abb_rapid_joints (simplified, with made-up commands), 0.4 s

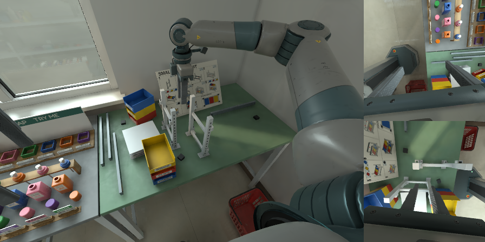R joints 102 45 -98 98 -81 90 -28, 625 -278 293, -1 0 -100, -98 18 1, 36. L joints 114 47 -86 130 -63 96 -6, 423 201 408, 0 0 -100, 100 -1 0, 128. Torso joints 753. Base. Head -26 45. Camera 129 -36 701, 64 -31 -71, -44 -90 0
T_ROB_R: MoveAbsJ [102.0,45.3,-97.9,97.7,-81.5,89.8,-28.1], v10, fine, tool0;
T_ROB_R: g_MoveTo 35.8;
T_ROB_L: MoveAbsJ [113.8,46.9,-85.6,129.6,-63.4,96.0,-5.5], v10, fine, tool0;
T_ROB_L: g_MoveTo 128.0;
Set_torso [753.4];
Set_base [0.0,0.0,0.0];
Set_head [-25.8,44.7];

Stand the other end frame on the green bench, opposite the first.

T_ROB_R: MoveAbsJ [103.6,42.7,-99.1,95.1,-80.3,89.4,-6.9], v50, fine, tool0;
T_ROB_L: MoveAbsJ [113.7,46.9,-85.6,129.7,-63.5,95.9,-5.5], v10, fine, tool0;
